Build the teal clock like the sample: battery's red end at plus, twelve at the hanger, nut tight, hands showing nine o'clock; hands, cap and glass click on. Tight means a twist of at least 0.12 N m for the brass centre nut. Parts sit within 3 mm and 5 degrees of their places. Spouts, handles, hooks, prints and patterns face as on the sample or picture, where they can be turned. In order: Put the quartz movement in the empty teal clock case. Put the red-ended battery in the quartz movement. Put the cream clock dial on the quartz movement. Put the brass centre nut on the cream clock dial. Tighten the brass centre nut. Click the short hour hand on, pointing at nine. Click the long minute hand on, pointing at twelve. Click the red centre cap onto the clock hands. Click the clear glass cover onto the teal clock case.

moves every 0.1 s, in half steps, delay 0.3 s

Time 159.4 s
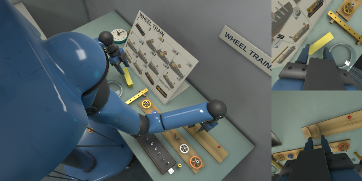C562 R579725315499600501557501418030e500684305 L482723401536591482455500411050e394688371

R577502438500492498500
R559518455500494498500
R539534471498496498500
R519534488498496498500
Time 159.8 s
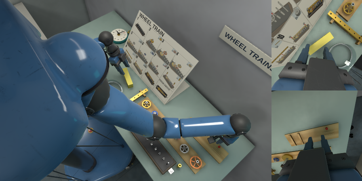C562 R597725300499600500562501421030e516676300 L482723401536591482455500411050e394688371

R504522498
R500510500
R500504500500500500500
hold
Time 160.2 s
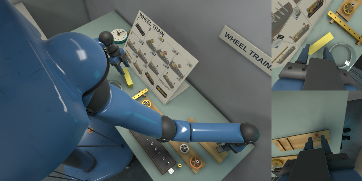C562 R605731294500600500565500424030e525671298 L482723401536591482455500411050e394688371

hold
R500506502500500500491
R500514502
R500522502
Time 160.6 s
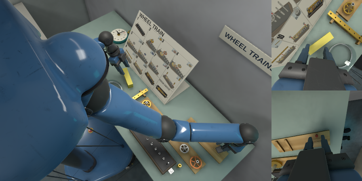C562 R605732294500600500565500424030e525671298 L482723401536591482455500411050e394688371

R500526502
R500522502
R500514500
hold
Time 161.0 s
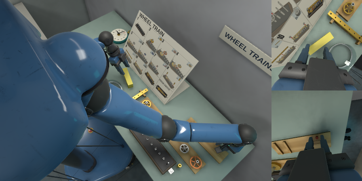C562 R605736295500600500565500424021e525670298 L482723401536591482455500411050e394688371

R500502500
R500500500500500500479
hold
hold
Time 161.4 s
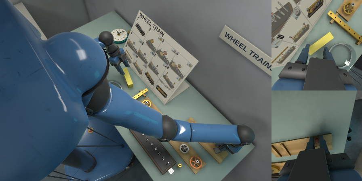C562 R605738295500600500565500424021e526670298 L482723401536591482455500411050e394688371

hold
hold
hold
hold
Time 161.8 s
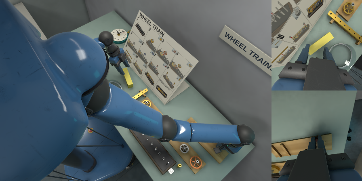C562 R605738295500600500565500424010e526670298 L482723401536591482455500411050e394688371

hold
R498488500
R498472500500498500500
R493448505500490500500
R480434515500484500500
R454446532500480500500
R429468549500478500500
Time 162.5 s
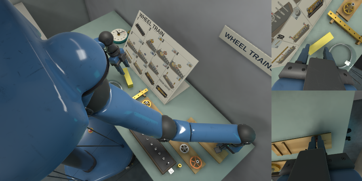C562 R605736295500600500565500424010e525670298 L482723401536591482455500411050e394688371

R418486558500476500500
R415496561500476502500
R413500561500476502500
R415502561500476502500
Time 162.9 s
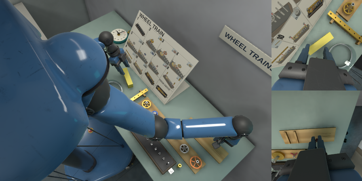C562 R595725301501600500575499434010e516677300 L482723401536591482455500411050e394688371

R415502561500476502500
R415500559500476502500
R415500559502476502500
R415500561502476500500
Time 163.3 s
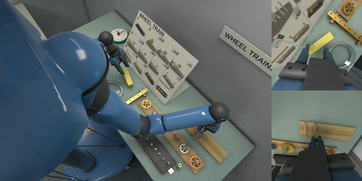C562 R575724316500600499587499451010e496685305 L482723401536591482455500411050e394688371

R413500561500476500500
R415500561500476502500
R416500559500476502500
R416500559502476502500
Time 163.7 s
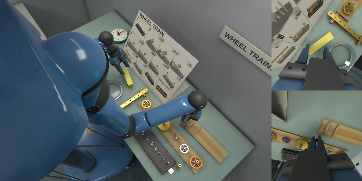C562 R558724328501600500594499465010e485688305 L482723401536591482455500411050e394688371

R415500561502476502500
R415500561500476500500
R415502561500476500500
R415502561502476502500
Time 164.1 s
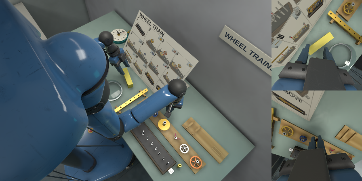C562 R539724341500600500599500483010e473689302 L482723401536591482455500411050e394688371

R417500561502476502500
R417500561500476502500
R419500560500478502500
R422500556500480502500
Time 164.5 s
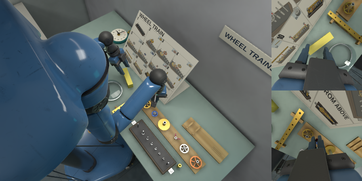C562 R521724354501600500600499502010e468689298 L482723401536591482455500411050e394688371

R433500546500482502500
R448500539502486502500
R465500526502490502500
R480500517500494500500
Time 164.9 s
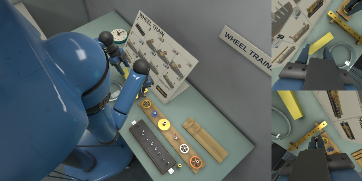C562 R503724366501600499598500518010e469689298 L482723401536591482455500411050e394688371

R491500507
hold
hold
hold
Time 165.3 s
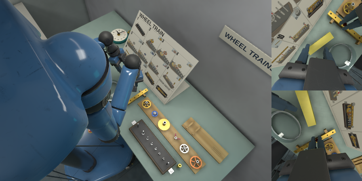C562 R494724372500600500596500526010e470689300 L482723401536591482455500411050e394688371

B501503499
B503511497
B507522493
B511534489
B514545486
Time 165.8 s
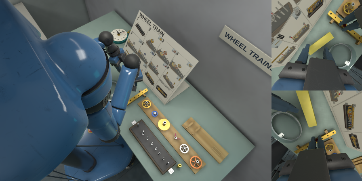C562 R494724372500600500596500526010e469689301 L482723401536591482455500411050e394688372

B516553485
B518558483
B519559482
B519559481
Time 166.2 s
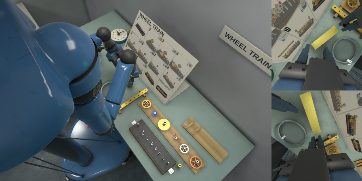C562 R488724381500600500597500523010e461689310 L477723410535592481452500412050e387688384

B518556482
B516552484
B514545486
B511536489
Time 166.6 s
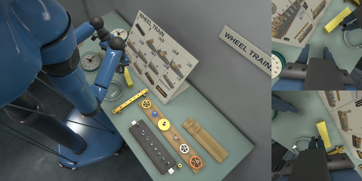C562 R475724400500600500598500518010e444689330 L465723430535591479447500415050e375688408

B508526492
B504514496
hold
hold
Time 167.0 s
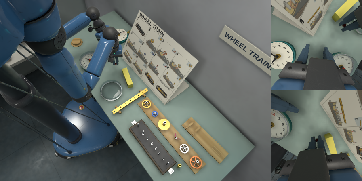C562 R466724416501600499599500514010e433689347 L458723446534591477444500417050e367688427

hold
hold
hold
hold
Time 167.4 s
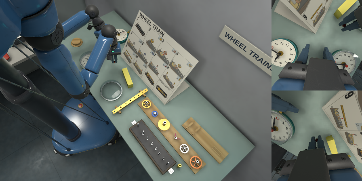C562 R465724418500600500599500513010e431689349 L457723448533591477443500418050e366688430

hold
hold
hold
hold
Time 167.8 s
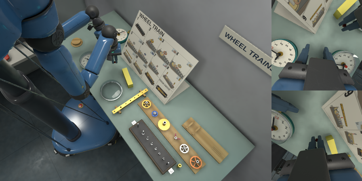C562 R465724418500600500599500513010e431689349 L457723448533591477443500418050e366688430

R499500512500496500500 L488500499502500502500
R498500532500492500500 L473500497505500505500
R499500559500484500500 L451500494507500511500
R500500581500478500500 L431502492512500517500
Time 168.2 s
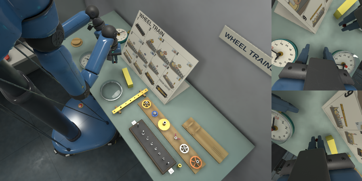C562 R465724417500600500599500513010e431689349 L457723447533591477443500418050e366688430

R498500597500474500500 L412502489515500522500
R497498605502472500500 L402502488515500524500
R499498609502470500500 L402502488515500524500
R499500609500470500500 L408500489515500522500
